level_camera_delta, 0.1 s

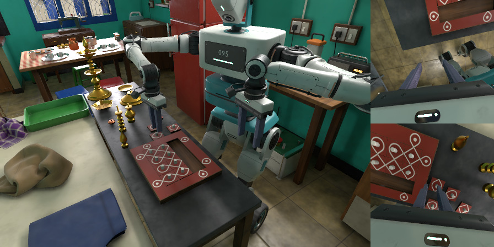R -156 567 848, 0 100 -1, -64 1 77, 30. L 201 489 642, 0 100 0, -45 0 89, 70. Base. Camera 634, -3 55 84, 100 5 0

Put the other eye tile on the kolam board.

R492510516501500500500 L500499500500500500500 B500500500
